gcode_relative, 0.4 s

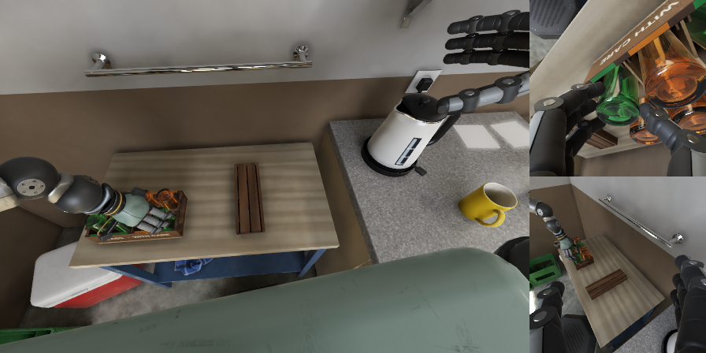R 353 -326 544, 57 69 -44, 79 -61 7, 126, tips 0 -75 145, 23 74 147, 0 74 147, -23 74 147. L 437 249 109, 16 -29 -94, 78 63 -6, 49, tips 0 34 145, 23 -23 147, 0 -33 147, -23 -20 147. Base. Camera 122 -14 708, 55 -10 -83, -19 -98 0

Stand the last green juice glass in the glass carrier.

T2 G91 G1 X0.1 Y-0.1 Z3.4 A0.0 B0.0 C0.0 S69.7
T2 M100 (thumb) 0.0 11.8 0.1
T2 M100 (index) 0.0 -16.6 0.1
T2 M100 (middle) 0.0 -9.3 0.0
T2 M100 (ring) 0.0 -18.6 0.1
